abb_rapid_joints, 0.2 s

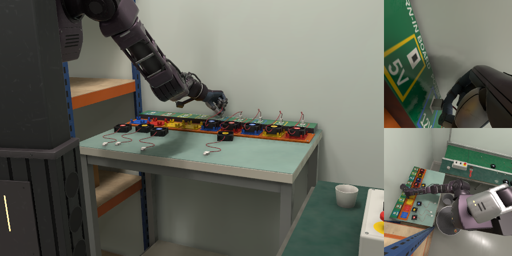R joints 33 20 -20 59 -29 -60 28, 598 -368 39, -3 -64 -77, 96 -24 16, 0, tips 14 35 89, 16 42 90, 6 36 55, -8 34 50, -18 33 45. Torso joints 731. Base. Camera -883 -584 379, 94 22 -25, 22 -98 -3
MoveAbsJ [32.6,19.7,-20.5,58.8,-28.6,-59.5,28.0], vmax, fine, tool0;
g_MoveTo 0.0;
Set_thumb [14.2,34.6,89.2];
Set_index [16.5,41.6,90.0];
Set_middle [5.7,36.4,55.3];
Set_ring [-8.2,33.6,50.4];
Set_little [-17.6,32.8,45.4];
Set_torso [730.6];
Set_base [0.0,0.0,0.0];

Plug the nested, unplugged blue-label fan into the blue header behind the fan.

MoveAbsJ [33.3,18.8,-21.0,54.7,-29.4,-57.4,29.8], vmax, fine, tool0;
g_MoveTo 0.1;
Set_thumb [16.6,44.2,84.9];
Set_index [19.0,30.8,83.8];
Set_middle [5.7,36.4,53.9];
Set_ring [-8.2,33.6,48.4];
Set_little [-17.6,33.8,43.4];
Set_torso [729.4];
